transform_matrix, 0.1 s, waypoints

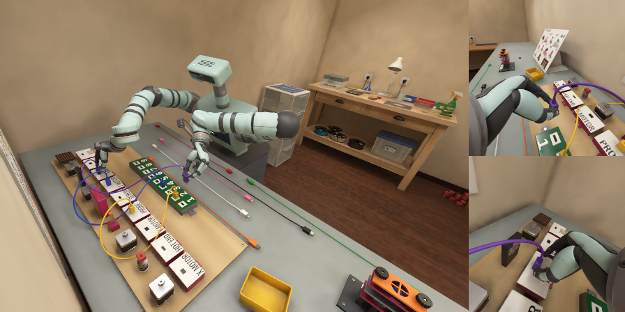R 706 -64 62, 37 -2 -93, -3 -100 1, 17, tips 13 18 104, 13 60 105, 6 37 62. L 563 288 156, 71 0 -71, 0 -100 0, 5, tips 14 -26 104, 14 -49 106, 6 -38 53. Base. Camera 897 720 565, -68 -53 -51, -67 74 12
right matrix: 0.927 -0.027 0.373 0.706 -0.022 -1.000 -0.017 -0.064 0.374 0.007 -0.928 0.062; gripper: 0.017; thumb: 0.013 0.018 0.104; index: 0.013 0.060 0.105; middle: 0.006 0.037 0.062
left matrix: 0.707 0.001 0.707 0.563 0.000 -1.000 0.001 0.288 0.707 0.000 -0.707 0.156; gripper: 0.005; thumb: 0.014 -0.026 0.104; index: 0.014 -0.049 0.106; middle: 0.006 -0.038 0.053
base: 0.000 0.000 0.000

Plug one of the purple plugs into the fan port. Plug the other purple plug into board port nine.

right matrix: 0.927 -0.027 0.373 0.693 -0.023 -1.000 -0.015 -0.063 0.373 0.006 -0.928 0.072; index: 0.013 0.059 0.105; middle: 0.005 0.037 0.061
left matrix: 0.709 -0.003 0.705 0.563 -0.006 -1.000 0.001 0.282 0.705 -0.005 -0.709 0.156; gripper: 0.000; thumb: 0.015 -0.041 0.099; index: 0.016 -0.035 0.100; middle: 0.006 -0.037 0.053
base: 0.001 0.000 0.000
